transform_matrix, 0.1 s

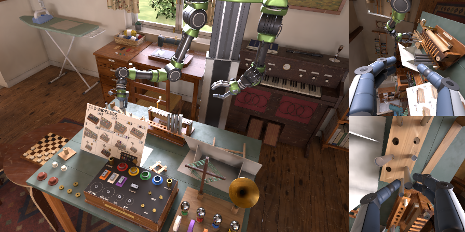R 363 -619 170, -4 -1 -100, -99 -15 4, 25, tips 0 -21 145, 12 20 146, -12 20 146. L 317 -43 357, 12 -96 -27, -9 26 -96, 44, tips 0 31 145, 12 -31 147, -12 -30 147. Base. Camera 1523 -110 1133, -76 -11 -64, -17 99 3
right matrix: 0.146 -0.989 -0.040 0.363 -0.989 -0.145 -0.009 -0.619 0.003 0.041 -0.999 0.170; gripper: 0.025; thumb: 0.000 -0.021 0.145; index: 0.012 0.020 0.146; middle: -0.012 0.020 0.146
left matrix: -0.989 -0.087 0.119 0.317 -0.138 0.259 -0.956 -0.043 0.053 -0.962 -0.268 0.357; gripper: 0.044; thumb: 0.000 0.031 0.145; index: 0.012 -0.031 0.147; middle: -0.012 -0.030 0.147
base: 0.000 0.000 0.000

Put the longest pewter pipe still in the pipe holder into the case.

right matrix: 0.145 -0.989 -0.040 0.362 -0.989 -0.145 -0.009 -0.619 0.003 0.041 -0.999 0.169; gripper: 0.019; thumb: 0.000 -0.017 0.145; index: 0.012 0.017 0.146; middle: -0.012 0.016 0.146
left matrix: -0.989 -0.087 0.119 0.317 -0.138 0.259 -0.956 -0.042 0.053 -0.962 -0.268 0.357; index: 0.012 -0.030 0.146
